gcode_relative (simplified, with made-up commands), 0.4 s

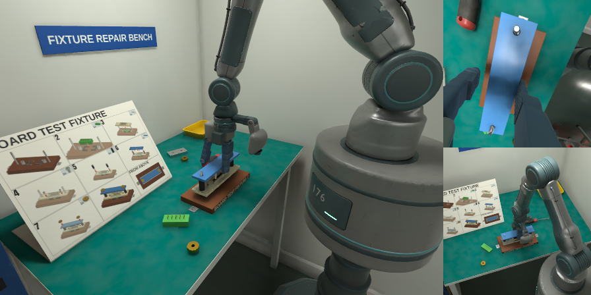R 363 -233 86, 0 0 -100, -61 79 0, 66. Base. Camera 589 408 483, -29 -85 -43, -95 32 0

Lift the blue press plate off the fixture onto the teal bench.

G91 G1 X0.0 Y0.0 Z0.0 A0.0 B0.0 C0.0 S42.4
